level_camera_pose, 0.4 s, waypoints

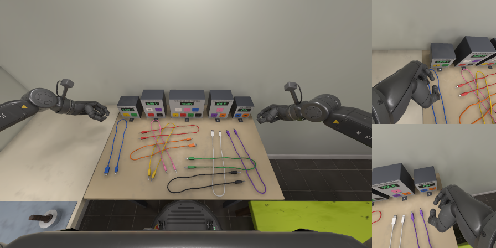R 324 468 390, -62 78 2, 42 31 85, 4, tips 18 33 107, 18 61 108, 6 43 74, -10 40 66, -21 39 60. L -362 469 401, 66 74 -16, 16 -34 -93, 5, tips 17 -33 107, 18 -61 108, 6 -43 74, -10 -40 66, -21 -39 60. Base. Head 0 50. Camera 1383, 0 79 61, 100 0 0
R581617348438578502542531585004t500500500i500500500m500500500r500500500l500500500 L410617350566574484516466407005t500500500i500500500m500500500r500500500l500500500 B500500500 E500500

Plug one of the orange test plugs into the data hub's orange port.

R566616344451583526577527558005 Lm500500499
